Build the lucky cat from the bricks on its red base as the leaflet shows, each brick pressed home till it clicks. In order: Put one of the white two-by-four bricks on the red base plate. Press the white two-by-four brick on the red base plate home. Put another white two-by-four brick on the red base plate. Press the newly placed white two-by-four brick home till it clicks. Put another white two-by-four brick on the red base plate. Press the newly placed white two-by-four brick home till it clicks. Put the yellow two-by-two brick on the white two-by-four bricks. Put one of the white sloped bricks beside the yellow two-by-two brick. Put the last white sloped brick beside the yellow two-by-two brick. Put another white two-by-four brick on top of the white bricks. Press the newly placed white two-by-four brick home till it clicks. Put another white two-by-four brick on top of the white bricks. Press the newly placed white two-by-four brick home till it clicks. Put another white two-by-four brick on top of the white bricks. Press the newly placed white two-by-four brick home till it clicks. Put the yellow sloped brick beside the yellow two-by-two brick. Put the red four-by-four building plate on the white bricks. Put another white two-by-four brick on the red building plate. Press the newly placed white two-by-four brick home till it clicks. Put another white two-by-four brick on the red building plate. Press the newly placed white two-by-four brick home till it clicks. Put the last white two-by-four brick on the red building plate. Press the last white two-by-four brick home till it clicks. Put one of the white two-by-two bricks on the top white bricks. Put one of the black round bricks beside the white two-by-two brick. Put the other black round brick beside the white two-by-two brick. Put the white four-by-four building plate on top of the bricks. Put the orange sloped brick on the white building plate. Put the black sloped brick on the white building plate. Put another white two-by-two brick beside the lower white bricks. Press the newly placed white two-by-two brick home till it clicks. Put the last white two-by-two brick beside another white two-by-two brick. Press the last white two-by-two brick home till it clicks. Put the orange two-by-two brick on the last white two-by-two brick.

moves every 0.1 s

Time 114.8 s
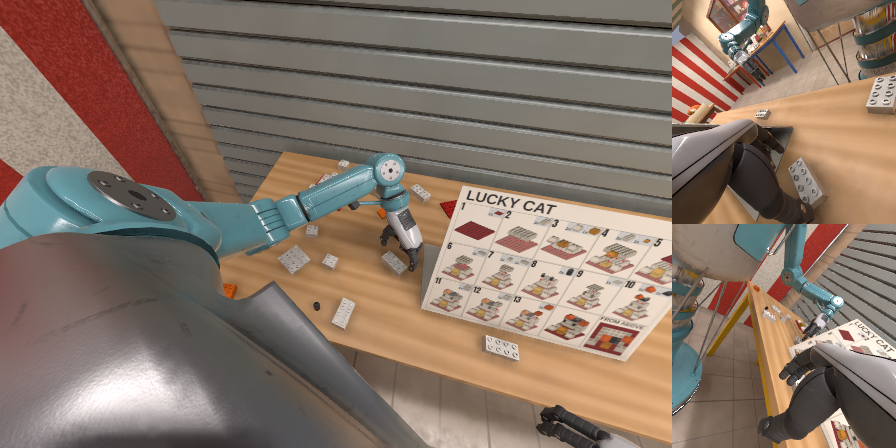C553 R583627237490598514444483581060t515510625i521584626m504585625e582581145 L533634328500600500439500579053t515500624i515407625m507457574e458595322 E545552

L498518501
L499520500
L500517500
L500513500
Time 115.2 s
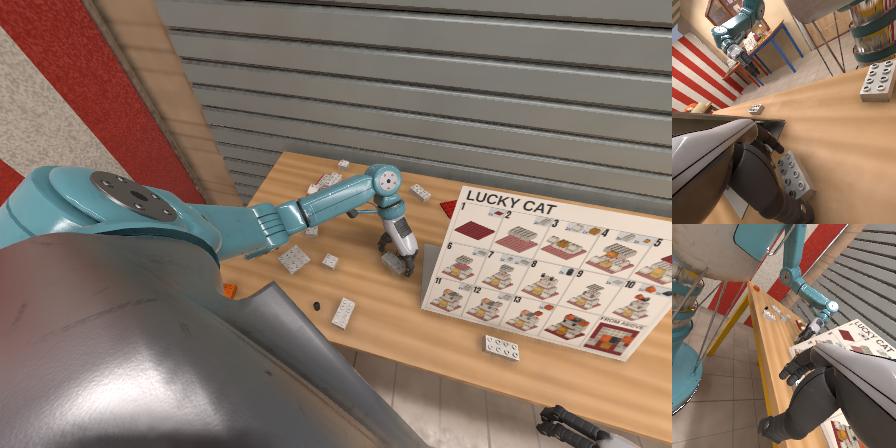C553 R583627237490598514444483581060t515510625i521584626m504585625e582581145 L533641328499600500439500579053t515500624i515407625m507457574e458597320 E545552

L500507500
hold
L500500500
hold
Lt500496500i500504500
Lt500490500i500509500
Lt500486500i500513500
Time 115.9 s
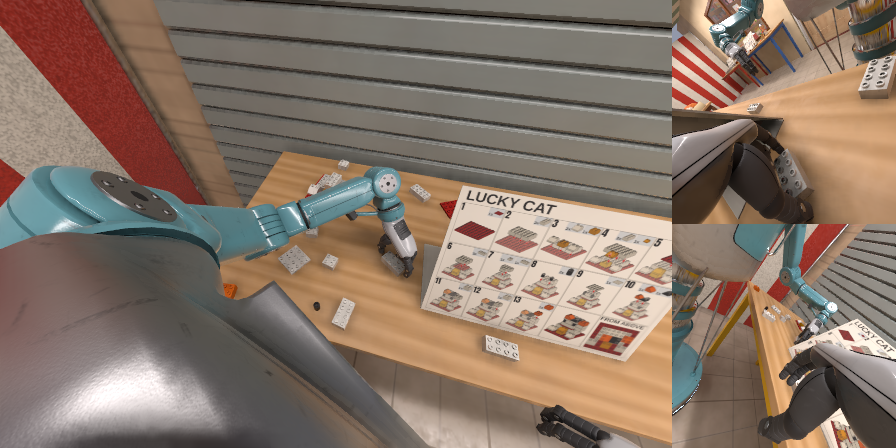C553 R583627237490598514444483581060t515510625i521584626m504585625e582581145 L533642328500600500439500579048t515496624i515410625m507457574e458597320 E545552

Lt500487500i500513500
Lt500499500i500502500
Lt501496500i501505500m500500499
Lt501492500i501509500m500500497
Lt501491500
L500499500t500489500i500510500m500500497
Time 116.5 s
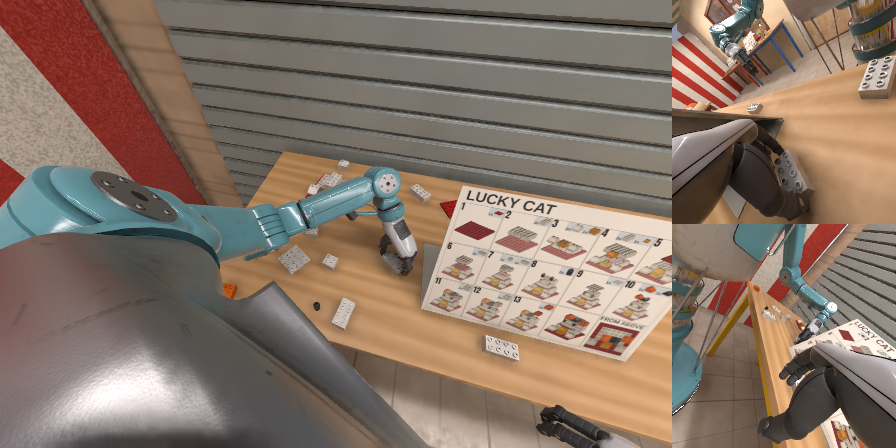C553 R583627237490598514444483581060t515510625i521584626m504585625e582581145 L533642328500600500439500579039t515491624i515417625m507457571e458597320 E545552

L500490500m500500497
L499481502m500500497
L493476512500495500500i501510499m500500497
L485476524499488500500
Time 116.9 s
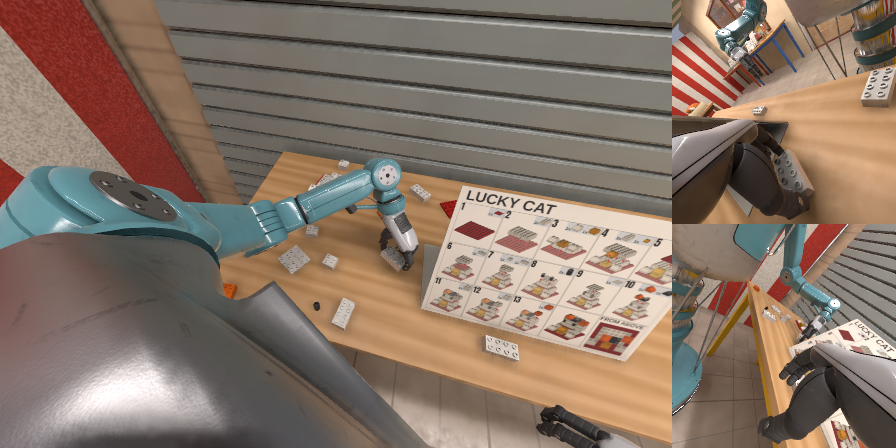C553 R583627237490598514444483581060t515510625i521584626m504585625e582581145 L532636330500600500437499578038t515490625i515416626m507457568e456596322 E545552

L477481537499477500500m500500497
L472487545500468500500
L470491547500463500500
L470493546500462500500m500499498e469500495
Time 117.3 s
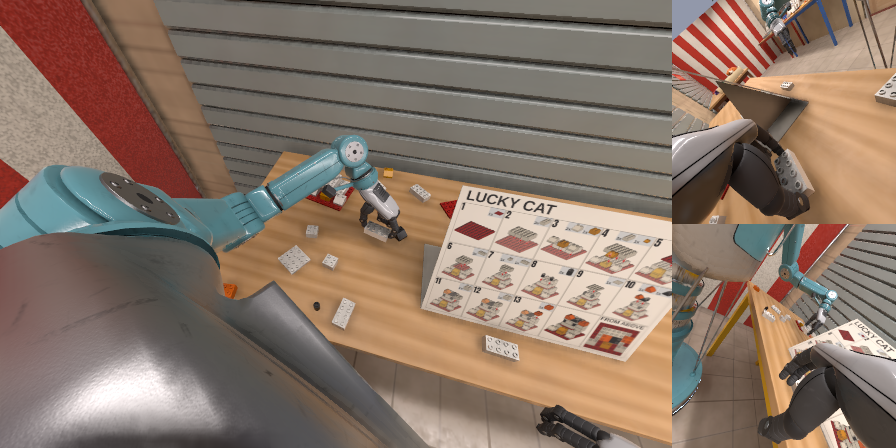C553 R583627237490598514444483581060t515510625i521584626m504585625e582581145 L521629348500600499410500544038t515490625i515416625m507457565e443594323 E545552

L472494545500462500500e474501493
L472494544501462500500e478500493
L472495544501462500500
L472496544501462500500
